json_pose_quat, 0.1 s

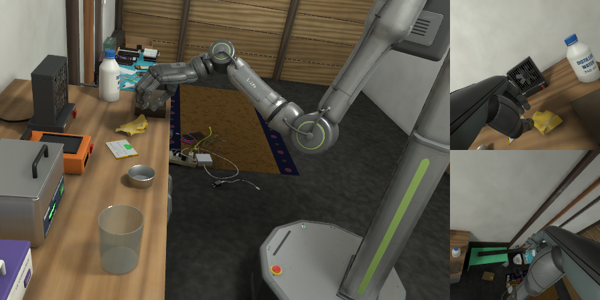R 674 -21 1724, 0 0 -100, 100 0 0, 114, tips 18 -13 147, 25 124 148, 5 125 149, -15 125 145, -33 123 122. L 619 458 894, 28 27 -92, -64 -66 -39, 19, tips 18 -37 148, 25 -74 149, 5 -74 149, -15 -74 145, -33 -77 130. Camera -11 1275 1365, 36 -79 -50, -85 -49 17
{"right": {"position": [0.674, -0.021, 1.724], "rotation": [0.000, -0.707, -0.707, 0.002], "gripper": 0.114, "thumb": [0.018, -0.013, 0.147], "index": [0.025, 0.124, 0.148], "middle": [0.005, 0.125, 0.149], "ring": [-0.015, 0.125, 0.145], "little": [-0.033, 0.123, 0.122]}, "left": {"position": [0.619, 0.458, 0.894], "rotation": [0.182, -0.907, 0.371, -0.079], "gripper": 0.019, "thumb": [0.018, -0.037, 0.148], "index": [0.025, -0.074, 0.149], "middle": [0.005, -0.074, 0.149], "ring": [-0.015, -0.074, 0.145], "little": [-0.033, -0.077, 0.130]}}

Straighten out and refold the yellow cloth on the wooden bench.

{"right": {"position": [0.673, -0.022, 1.725]}, "left": {"position": [0.622, 0.477, 0.895], "rotation": [0.100, -0.923, 0.369, -0.044], "index": [0.025, -0.074, 0.150], "little": [-0.033, -0.076, 0.130]}}
